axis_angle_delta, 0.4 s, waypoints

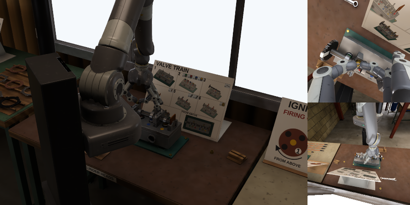R 365 374 160, -8 6 -100, 83 -55 -10, 6, tips 0 -17 158, 30 104 173, 0 12 160, -30 97 176. Base. Camera -316 -1042 1078, 41 76 -51, 88 -47 0

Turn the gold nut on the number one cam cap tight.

position: -0.1 0.2 -0.1; rotation: 0.00 0.01 1.00 49.9; gripper: 1.5; thumb: 0.0 -0.4 0.0; index: 0.0 0.0 0.0; middle: 0.0 0.5 0.0; ring: 0.0 0.3 -0.2
base: 0.0 0.0 0.0
